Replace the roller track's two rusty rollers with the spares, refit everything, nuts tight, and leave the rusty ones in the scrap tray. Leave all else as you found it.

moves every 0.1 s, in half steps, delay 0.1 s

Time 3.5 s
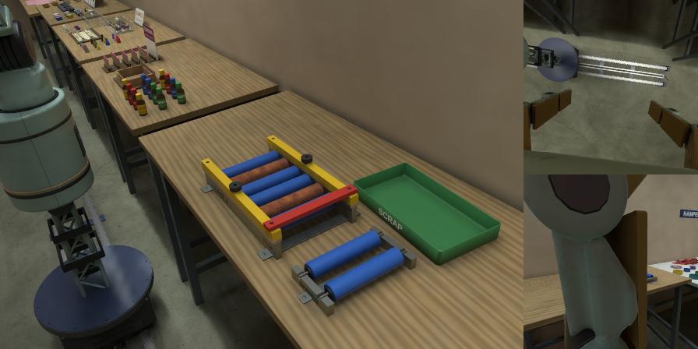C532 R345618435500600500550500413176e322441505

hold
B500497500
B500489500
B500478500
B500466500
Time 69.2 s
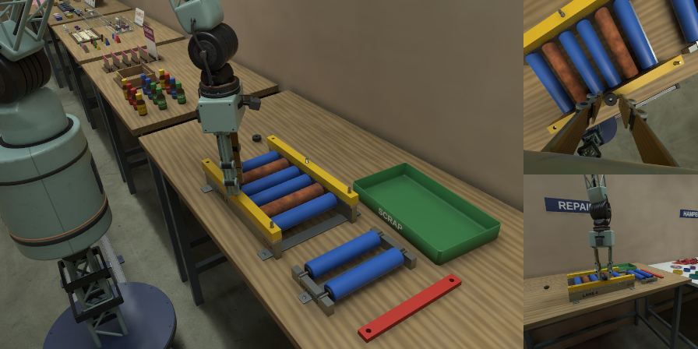C532 R468647484500600500480500402043e429451496

R500500500500578500500
R500500500500580500500
R500500500500578500500
R500500500500578500500
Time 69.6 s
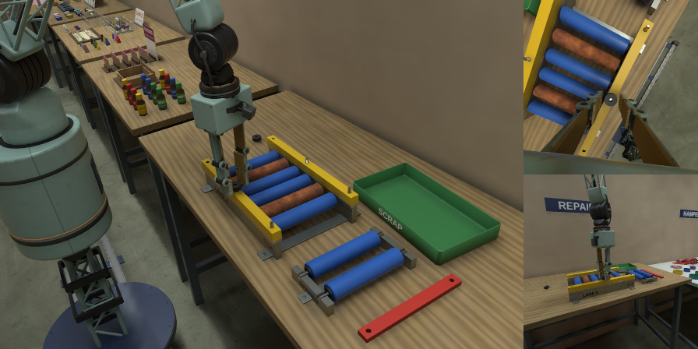C532 R468647483500600500428500431043e429452496

R500500500500578500500
R500500500500578500500
R500500500500578500500
R500500500500578500500
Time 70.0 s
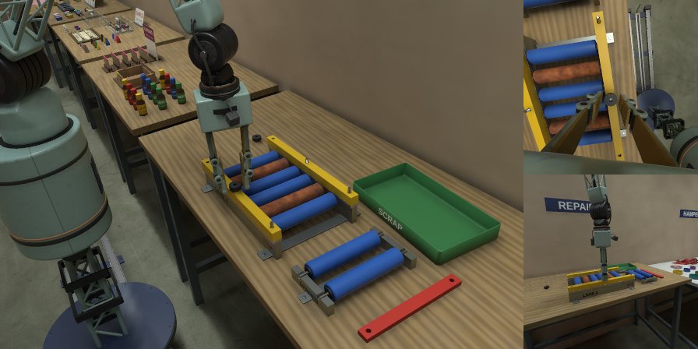C532 R468647483500600500400500491043e429452496

R500500500500580500500
R500500500500578500500
R500502500500578500500
R500500500500578500500
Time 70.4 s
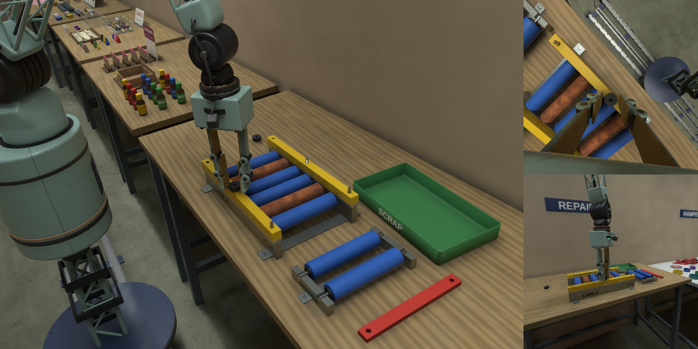C532 R468647483500600500410500543043e429452496

R500500500500578500500
R500500500500580500500
R500500500500578500500
R500500500500578500500
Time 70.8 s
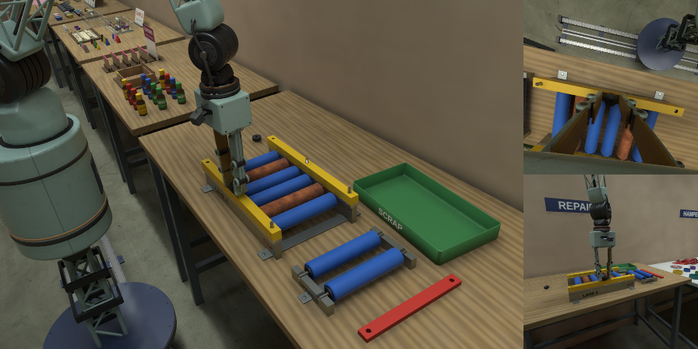C532 R468647483500600500451500587043e429452496

R500500500500578500500
R500500500500570500460
R500500500500540500460
R500500500500504500460
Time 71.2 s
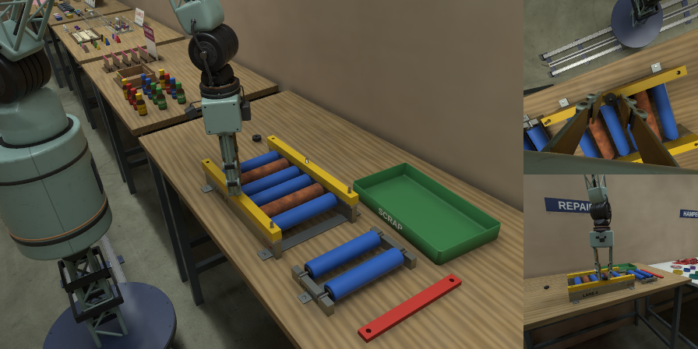C532 R468647483500600500502500600042e429452496

R500500500500462500462
R500500500500432500500
R500500500500420500500
R500500500500420500500
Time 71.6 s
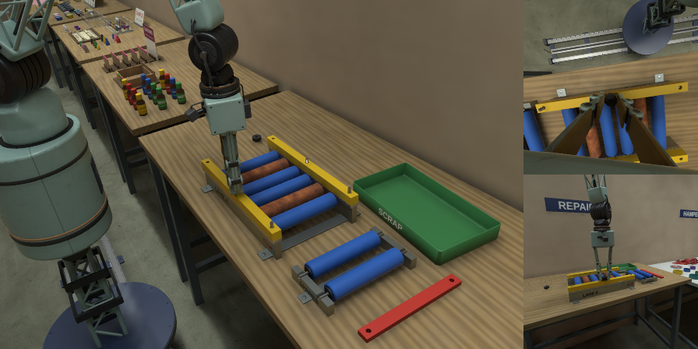C532 R468647483500600500469500595030e429452496

R500500500500420500500
R500500500500422500500
R500500500500422500500
R500500500500420500500
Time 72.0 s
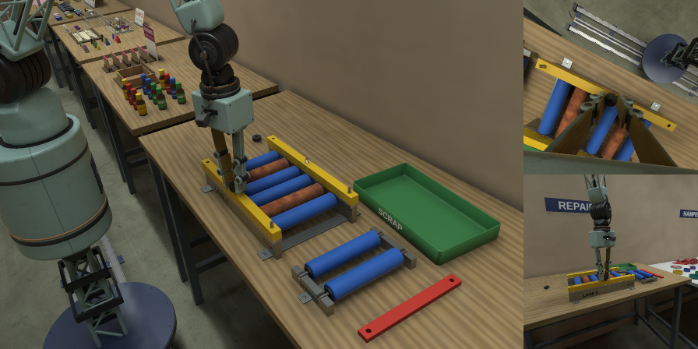C532 R468647483500600500416500554030e429452496

R500500500500420500500
R500500502500422498500
R500500502500422498500
R500500500500420500500
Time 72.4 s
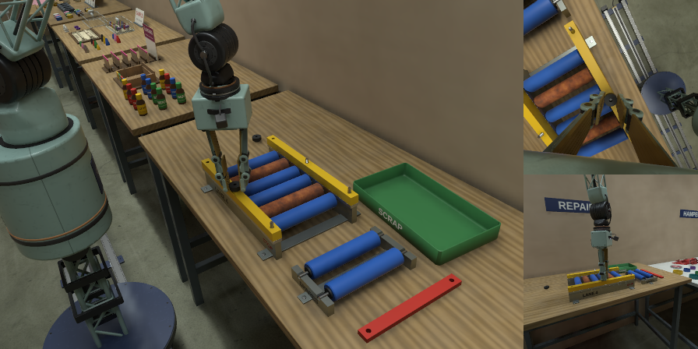C532 R468647483500600500400500504030e429452496

R500498500500420500500
R500498500500422500500
R500498502500422500500
R500498502500420500500
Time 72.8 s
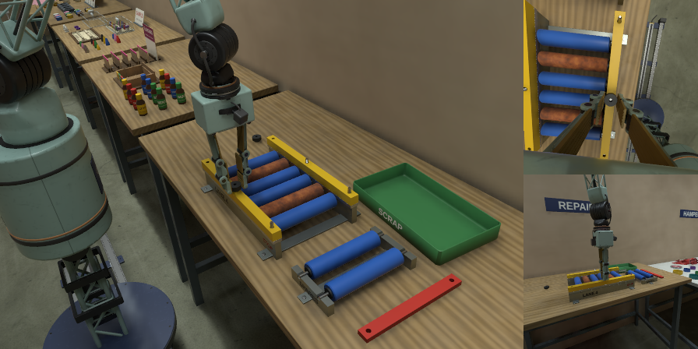C532 R468647483500600500416500446030e429452496

R500498500500420500500
R500498500500420500500
R500498500500420500500
R500498500500422500500
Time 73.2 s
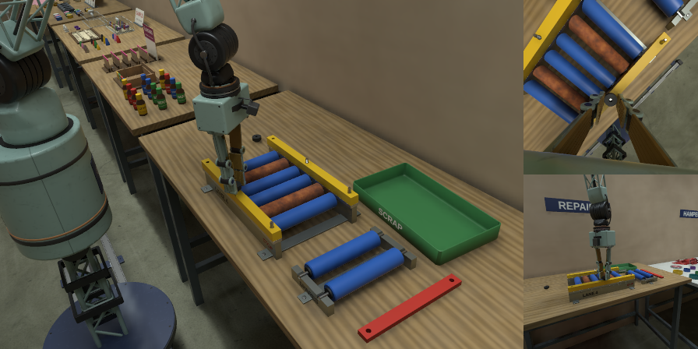C532 R468647483500600500462500407030e429452496

R500498500500422500500
R500498500500420500500
R500498500500420500500
R500498500500420500500
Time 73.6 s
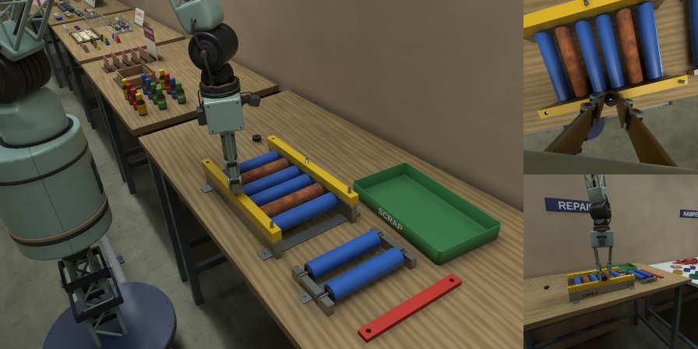C532 R468647484500600500522500402030e429452496

R500498500500422500500
R500498500500422500500
R500498500500420500500
R500498500500420500500
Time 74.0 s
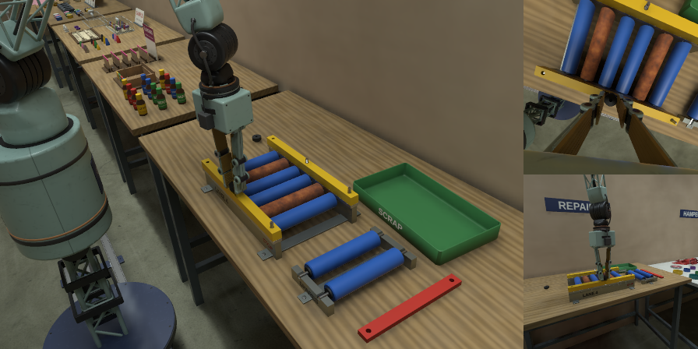C532 R468647484500600500573500432030e429451496

R500496500500420500500
R500496500500420500500
R500496500500422500500
R500496500500422500500
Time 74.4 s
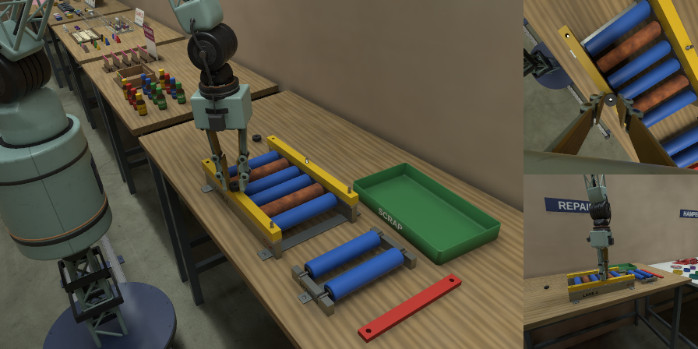C532 R468647484500600500600500494030e429451496

R500496500500420500500
R500496500500420500500
R500496500500420500500
R500496500500420502500
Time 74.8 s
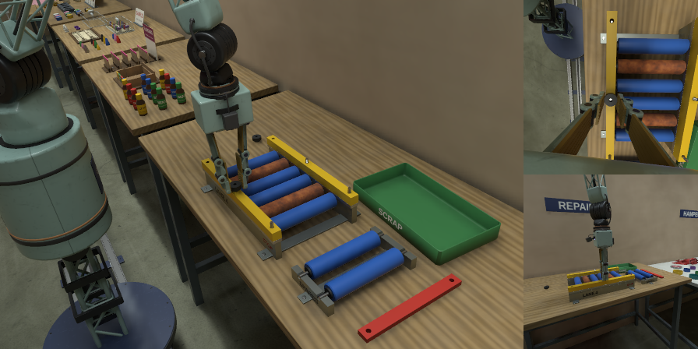C532 R468647484500600500589500546030e428451496

R500496500500422500500
R500496500500436500500
R500496500500468500500
R500496500500492500500
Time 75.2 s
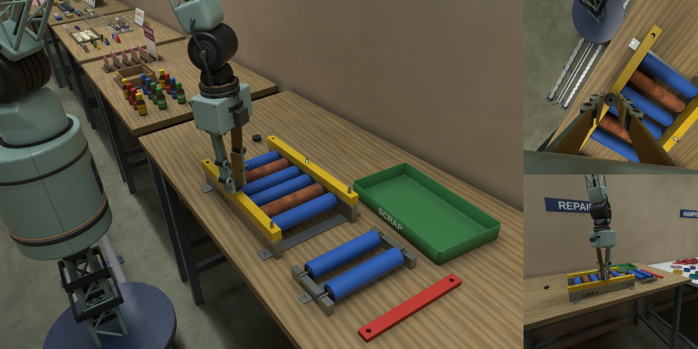C532 R468646484500600500555500584030e429451496

hold
hold
R500496500500502500512
R500496500500510500500
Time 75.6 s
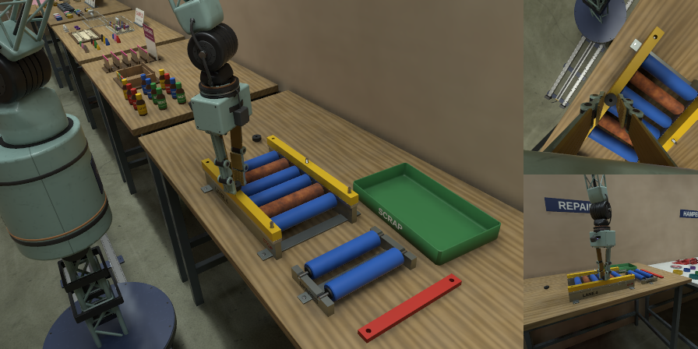C532 R468646484500600500554500584030e429451496

R500496500500538500500
R500498500500564500500
R500502500500576502500
R500502500500580502500
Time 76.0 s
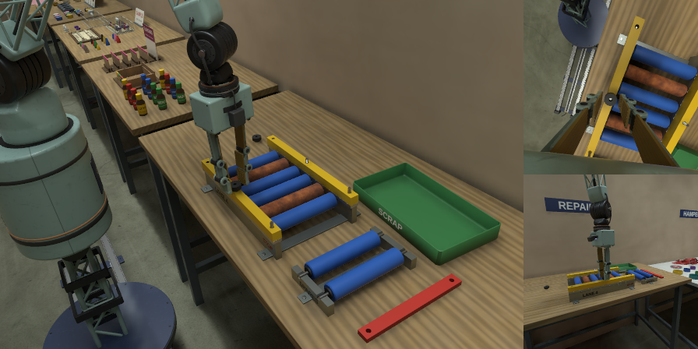C532 R468646483500600500579500561043e428451496

R500500502500580500500
R500500502500578500500
R500500500500578500500
R500502498500578500500
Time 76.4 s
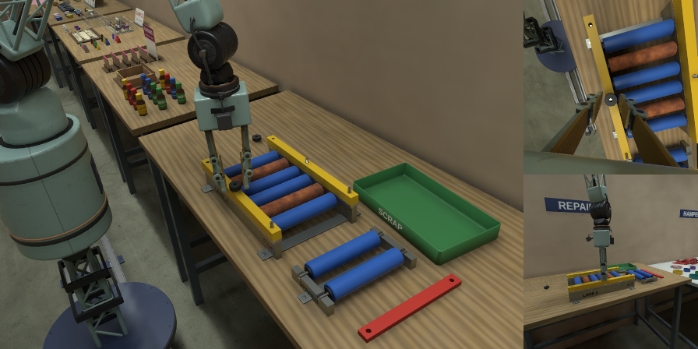C532 R468646484500600500600500505043e428451496

R500500500500578500500
R500500500500580500500
R500500500500580500500
R500500500500578500500
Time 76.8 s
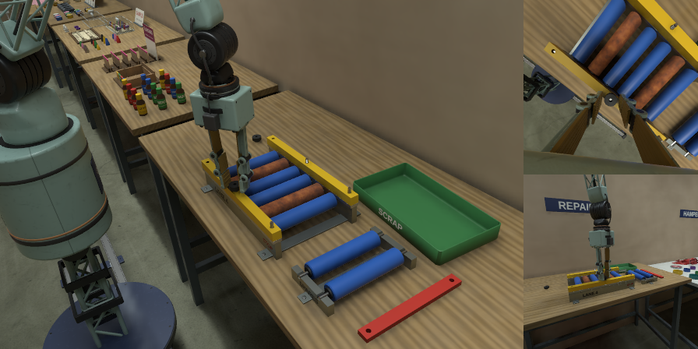C532 R468646484500600500585500447043e428451496

R500500500500578500500
R500500500500578500500
R500500500500578500500
R500500500500578500500
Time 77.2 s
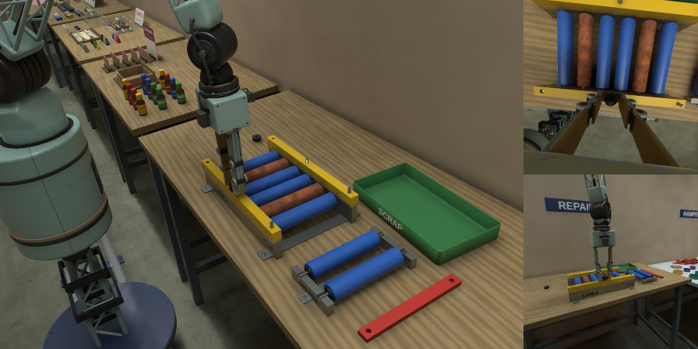C532 R468646484500600500540500408043e428451496

R500500500500578500500
R500500500500578500500
R500500500500578500500
R500500500500578500500
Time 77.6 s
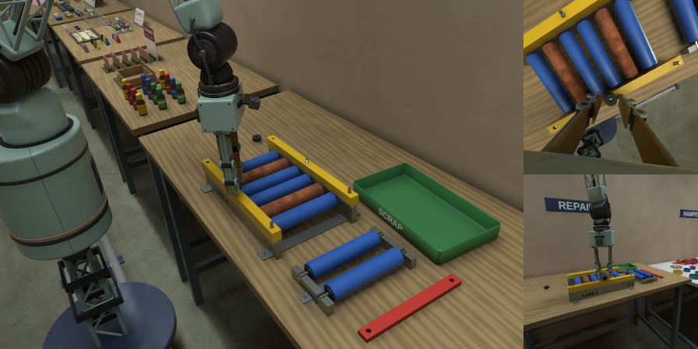C532 R468646484500600500481500402043e428451496

R500500500500580500500
R500502500502580500500
R500502500502578500500
R500500500500578500500
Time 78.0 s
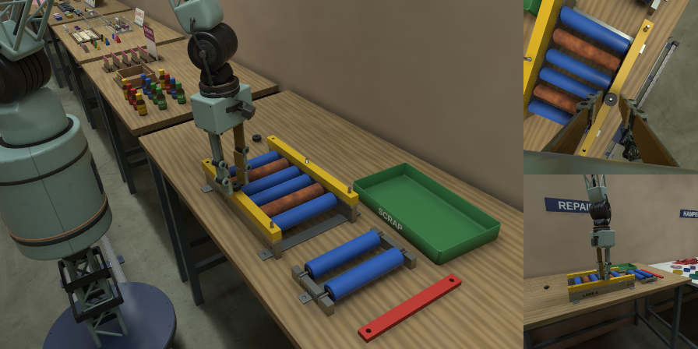C532 R468646484500600500428500431043e428451496

R500498500500578500500
R500500500500578500500
R500502500500578500500
R500500502500580500500
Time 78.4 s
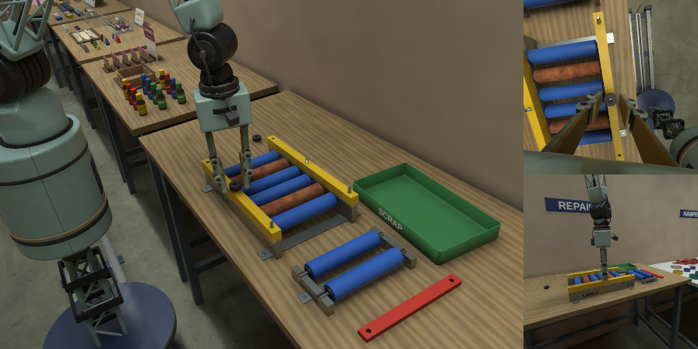C532 R468646483500600500401500484043e428451496

R500500500500578500500
R500500500500578500500
R502500500500578500500
R500500500500578500500
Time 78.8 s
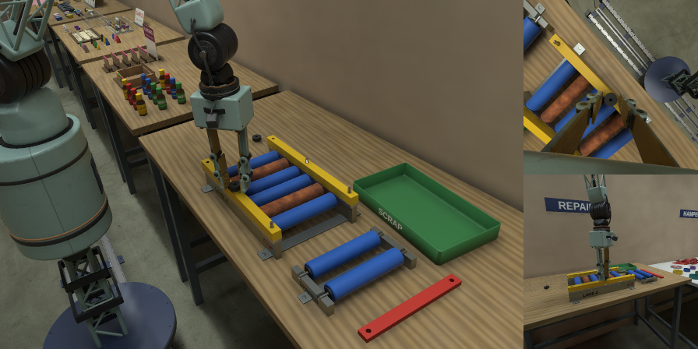C532 R468647484500600500410500543043e429451496

R500500500500578500500
R500500500500578500500
R500500500500578500500
R500500500500578500500
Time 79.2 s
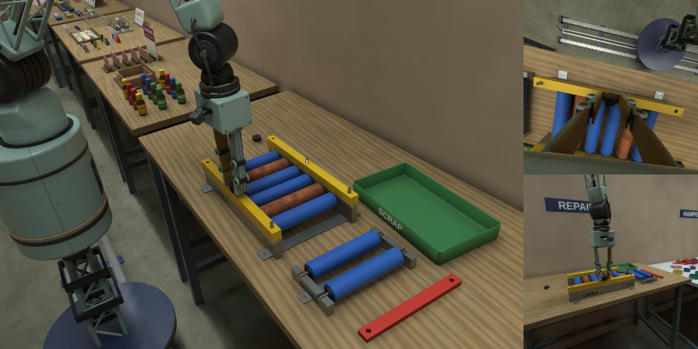C532 R468646484500600500450500587043e429451496

R500502500500580500500
R500500500500570500460
R500500500500540500460
R500500500500504500460
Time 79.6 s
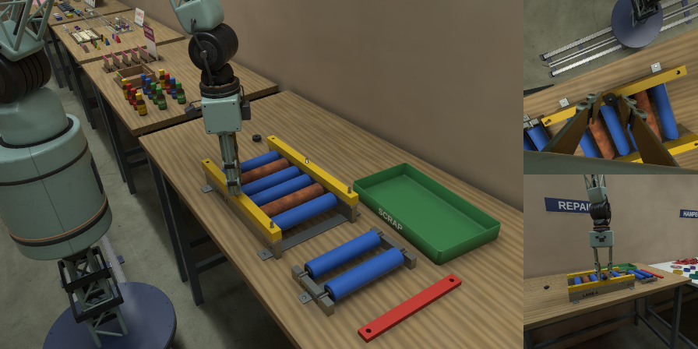C532 R468647484500600500502500600043e429452496

R500500500500462500500
R500500500500432500468
R500500500500422500500
R500500500500420500500
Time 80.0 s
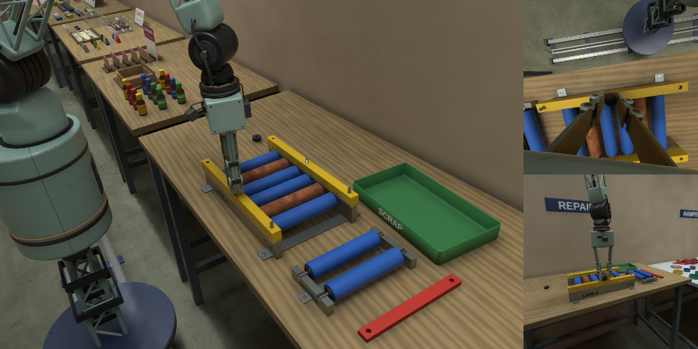C532 R468647484500600500469500595030e429452496

R500498500500420500500
R500498500500420500500
R500498500500420500500
R500498500500420500500
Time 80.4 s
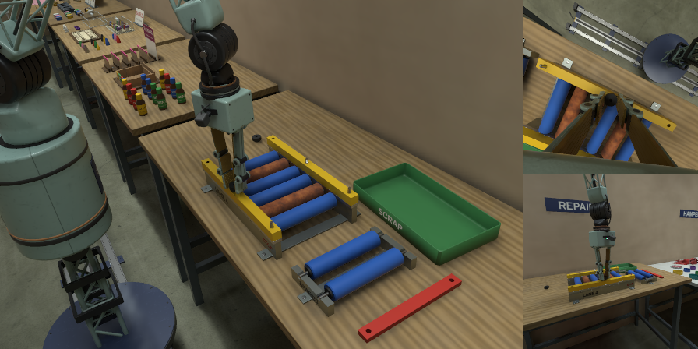C532 R468647484500600500420500560030e429451496

R500498500500422500500
R500498500500422500500
R500498500500420500500
R500498500500420500500
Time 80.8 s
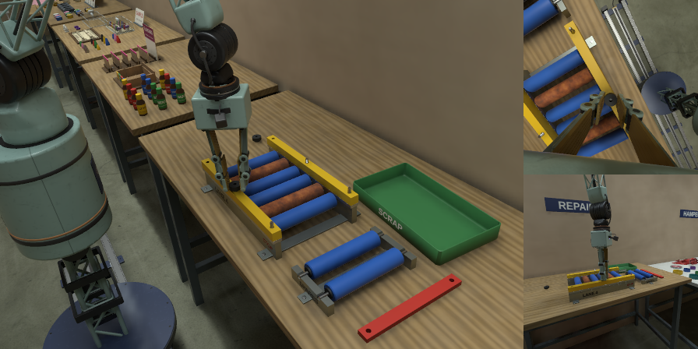C532 R468647484500600500400500504030e429451496

R500498500500420500500
R500498500500420500500
R500498500500422500500
R500498500500422500500
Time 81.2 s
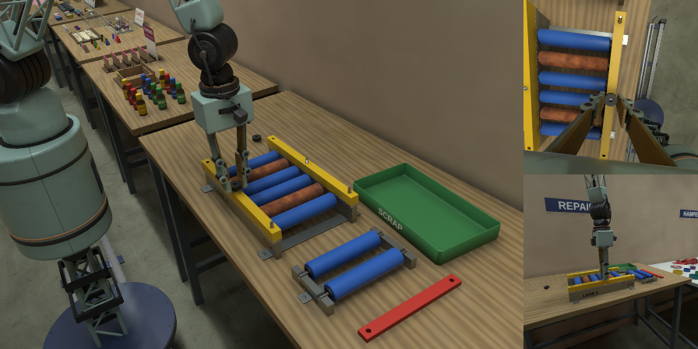C532 R468647484500600500416500446030e429451496

R500498500500422500500
R500498500500420500500
R500498500500420500500
R500498500500422500500
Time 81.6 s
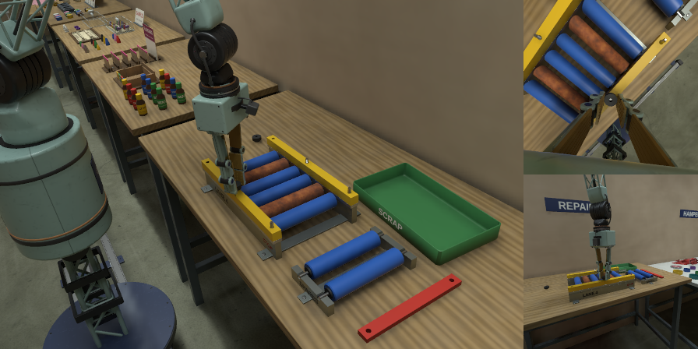C532 R468646483500600500462500407030e429451496

R500496500500422500500
R500496500500420500500
R500496500500420500500
R500496500500420500500
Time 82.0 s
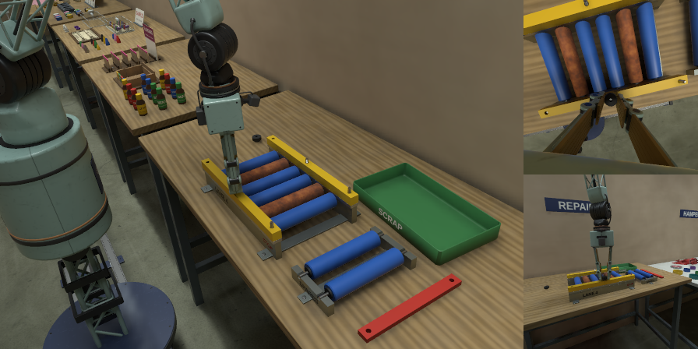C532 R468646483500600500529500404030e429451496

R500496500500420500500
R500496500500422500500
R500496500500422500500
R500496500500420500500
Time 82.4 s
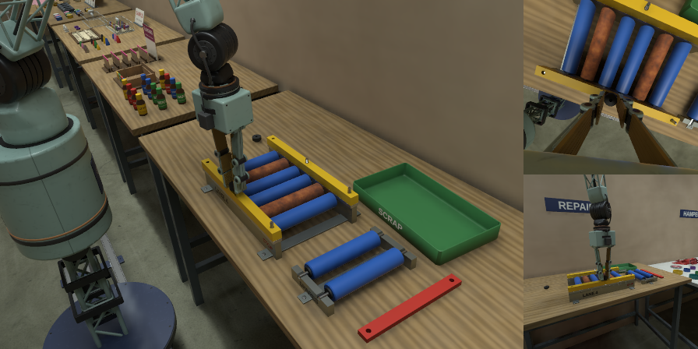C532 R468646483500600500573500432030e429451496

R500496500500420500500
R500496500500420500500
R500496500500420500500
R500496500500422500500
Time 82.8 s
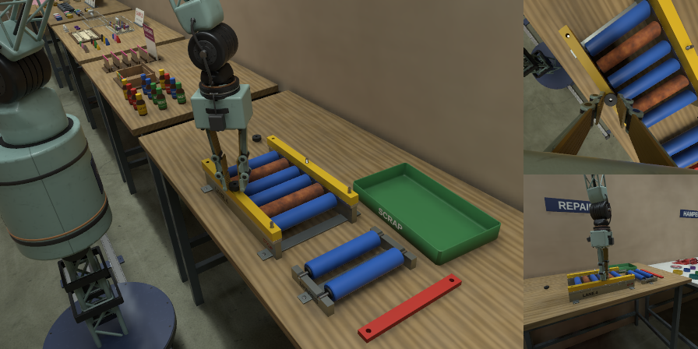C532 R468646483500600500599500487030e429451496

R500496500500422500500
R500496500500420500500
R500496500500420500500
R500496500500422500500
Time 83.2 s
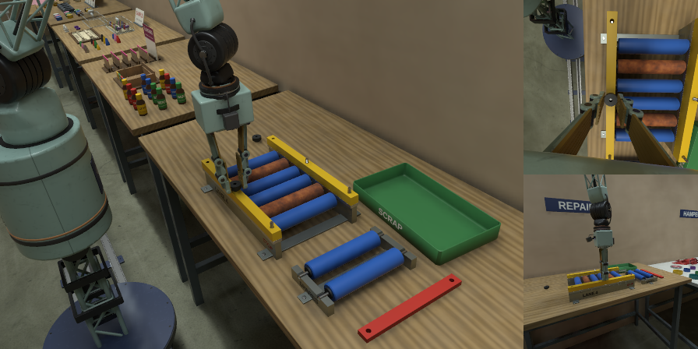C532 R468646483500600500589500546030e428451496

R500494500500422500500
R500494500500436500500
R500496502500468500500
R500496500500492500500
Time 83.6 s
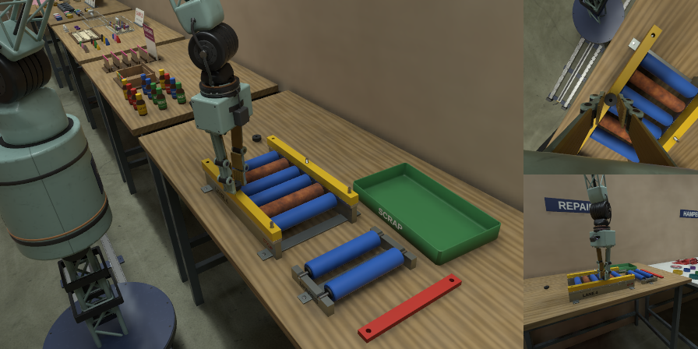C532 R468646483500600500555500584030e428451496

hold
hold
R500496500500502500512
R500496500500510500500
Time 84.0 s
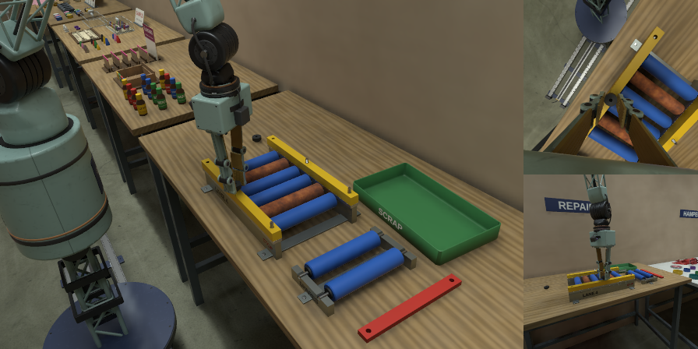C532 R468646483500600500554500584030e429451496

R500496500500538500500
R500496502500566500500
R500500500500578500500
R500502500500578500500
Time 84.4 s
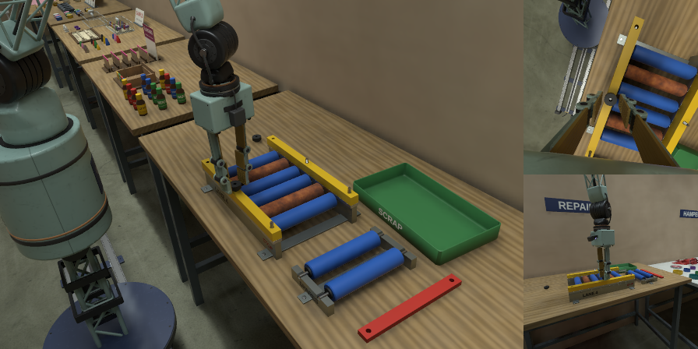C532 R468646484500600500579500561043e428451496

R498502500500578500500
R500500500500580500500
R500500500500578500500
R500500500500578500500
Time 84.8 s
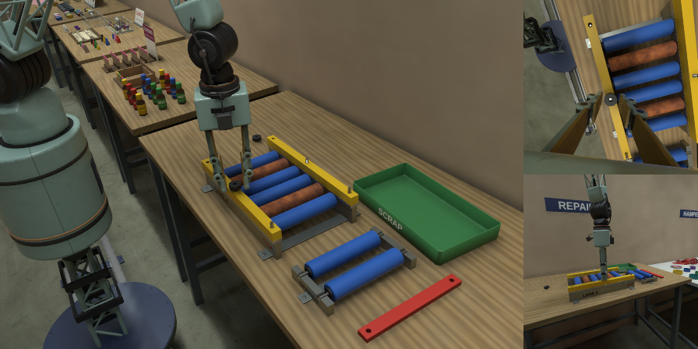C532 R468646484500600500600500504043e428451496

R500500500500578500500
R500500500500580500500
R500500500500578500500
R500500500500578500500
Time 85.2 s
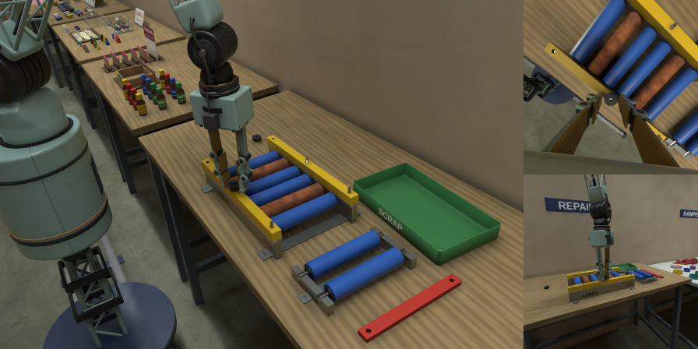C532 R468646484500600500585500447043e428451496

R500500500500578500500
R500500500500578500500
R500500500500578500500
R500500500500578500500
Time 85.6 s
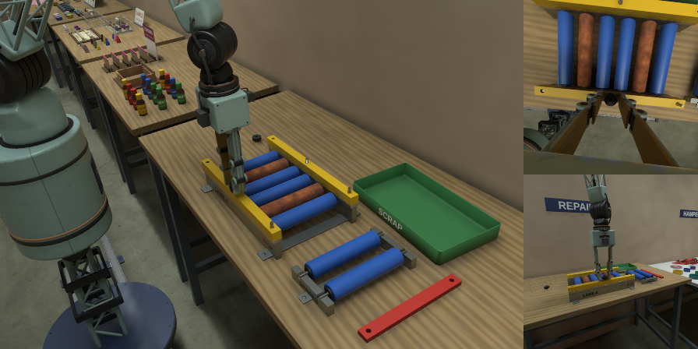C532 R468646484500600500540500408043e428451496

R500500500500580500500
R500502500500580500500
R500502500500578500500
R500500500500578500500
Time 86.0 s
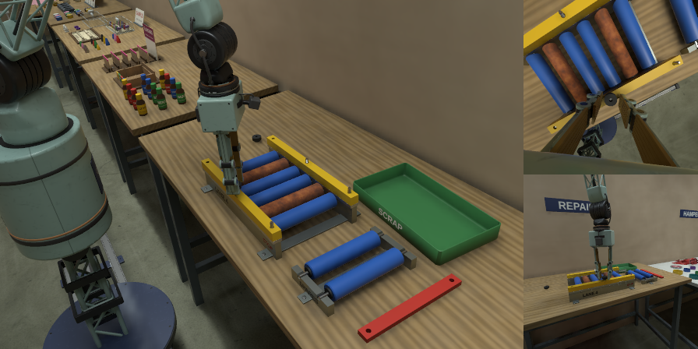C532 R468646483500600500480500402043e428451496

R500500500500578500500
R500500500502578500500
R500500500502578500500
R500500500500580500500
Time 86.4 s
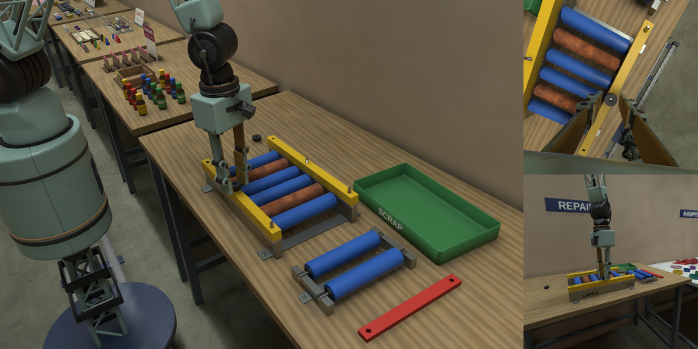C532 R468646484500600500428500430043e428451496

R500500500500580500500
R500500500500578500500
R500500500500578500500
R500500502500578500500
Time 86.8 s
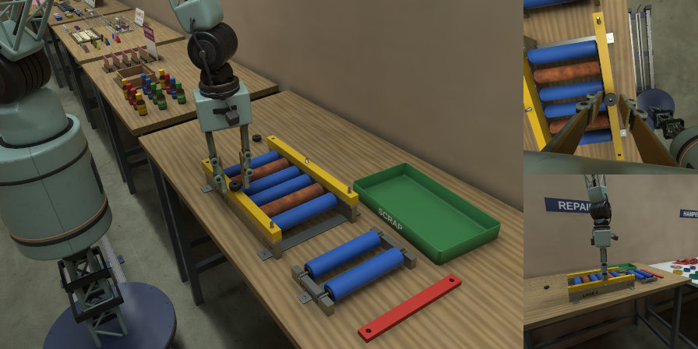C532 R468646483500600500401500484043e428451496

R500500500500578500500
R500500500500580500500
R500500500500580500500
R500500500500578500500
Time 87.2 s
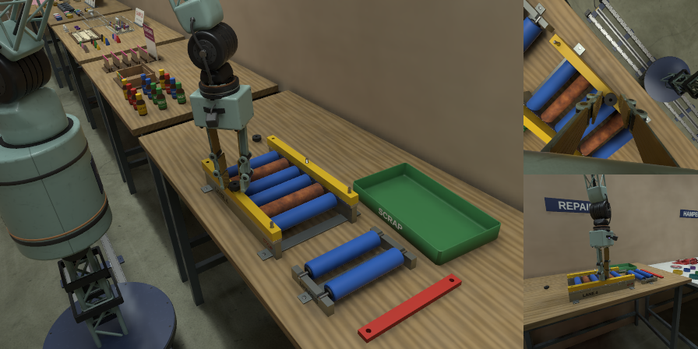C532 R468646484500600500410500543043e428451496

R500500500500578500500
R502500500500578500500
R500500500500578500500
R500500500500578500500
